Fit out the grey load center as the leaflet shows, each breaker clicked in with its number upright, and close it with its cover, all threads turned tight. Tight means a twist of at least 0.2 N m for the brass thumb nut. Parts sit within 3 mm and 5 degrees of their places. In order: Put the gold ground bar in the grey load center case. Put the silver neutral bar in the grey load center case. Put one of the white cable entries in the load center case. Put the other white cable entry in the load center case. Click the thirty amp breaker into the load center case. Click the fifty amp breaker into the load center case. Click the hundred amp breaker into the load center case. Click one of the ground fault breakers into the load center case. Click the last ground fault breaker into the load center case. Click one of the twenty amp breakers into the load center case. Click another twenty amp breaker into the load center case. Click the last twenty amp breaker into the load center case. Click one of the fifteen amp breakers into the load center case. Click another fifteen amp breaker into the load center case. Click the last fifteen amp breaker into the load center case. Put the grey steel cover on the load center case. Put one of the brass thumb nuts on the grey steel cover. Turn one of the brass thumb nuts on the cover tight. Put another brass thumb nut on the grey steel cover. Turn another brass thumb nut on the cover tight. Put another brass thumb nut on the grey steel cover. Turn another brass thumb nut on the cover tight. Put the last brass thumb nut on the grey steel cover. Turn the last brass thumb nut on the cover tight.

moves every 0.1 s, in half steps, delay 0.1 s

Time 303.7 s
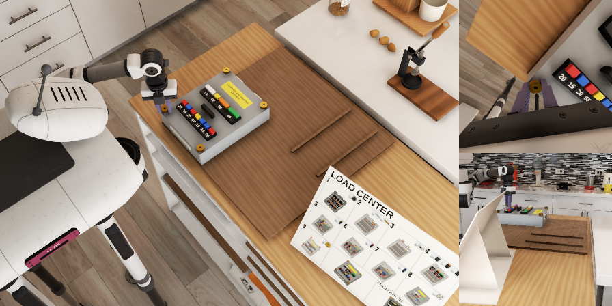C557 R425850518501600499600499502023e338809505

R500500500500624498500e498496496
R500500500500624498500e498492494
R500500500500624498500e500506502
R500500500500624500500e500506504
R500500500500624500500e502500502
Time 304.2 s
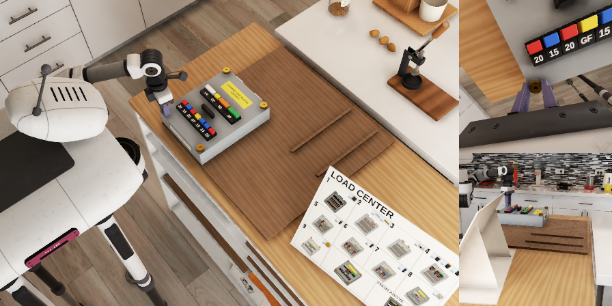C557 R425850518501600499538498408023e337809505

R500500500502624498500e500502500
R500500500502624498500e500502500
R500500500502626498500e500498498
R500500500502626500500e500492496
R500500500502624500500e500498500
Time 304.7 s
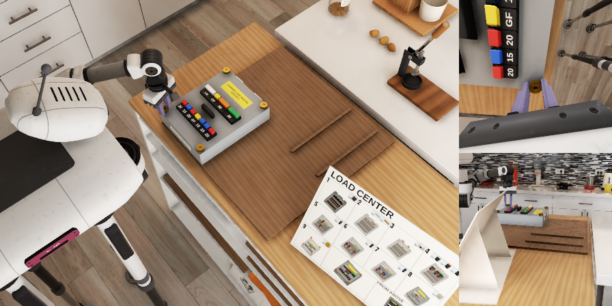C557 R425850518501600499436499423023e338810505

R500500500500624498500e502508504
R500500500500624498500e500502500
R500500500500624498500e500502500
R500500500502624498500e498496496
R500498500502624498500e498500498
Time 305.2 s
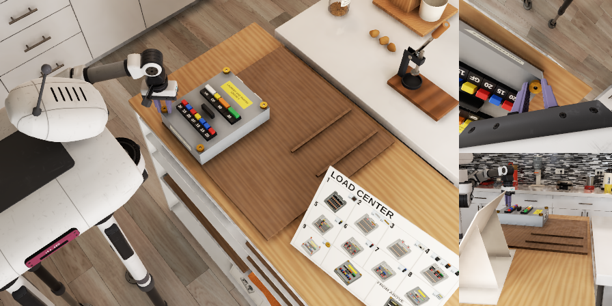C557 R425850518500600499402501521023e338809505

R500498500500616498510e503520510
R500498500500576500500
R500498500500532500500
hold
hold
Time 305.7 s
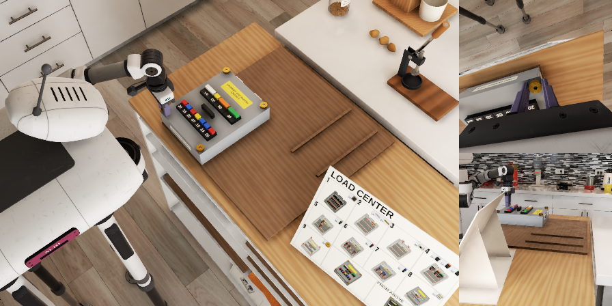C557 R425850518500600499445501584033e338813507

hold
R500502500500492500500
R500500500500452500500
R500500500500406500500e492444467
R500500500500380500500
